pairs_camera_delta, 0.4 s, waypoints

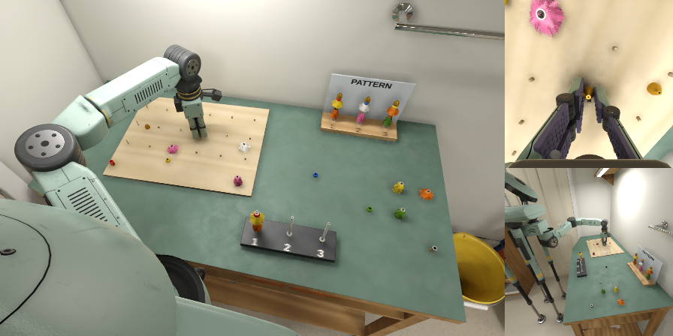R -167 -119 953, 2 57 82, -21 -80 56, 13. Base. Camera 738, -2 -57 -82

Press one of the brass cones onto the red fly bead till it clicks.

position x=+0 y=-2 z=-2 grip=-13 | base forward=+0 left=+0 turn_left=+0.0
